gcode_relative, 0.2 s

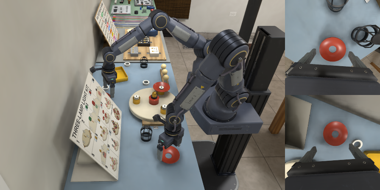R 625 -98 69, 6 3 -100, 39 -92 0, 110. L 331 325 41, 0 0 -100, -78 -62 0, 110. Base. Camera 504 967 854, -6 -79 -61, -100 5 2

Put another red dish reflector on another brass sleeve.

T1 G91 G1 X24.5 Y0.1 Z-12.8 A0.4 B-0.3 C0.0 S110.0
